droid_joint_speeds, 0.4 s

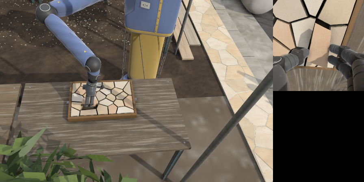R joints 88 46 -103 104 -83 -15 132, 745 -344 110, 8 -20 -98, 96 29 2, 45, tips 0 -33 176, 15 34 177, -15 34 178. Torso joints 771. Base. Camera 1590 -15 1369, -62 -1 -79, -12 99 9

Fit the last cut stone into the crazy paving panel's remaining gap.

[-0.02, -0.01, 0.00, 0.01, 0.01, -0.02, 0.07, 0.81, 0.000, 0.000, 0.000, 0.000, 0.000, 0.000, 0.000, 0.000, 0.000, 0.000, 0.000, 0.000, 0.000]
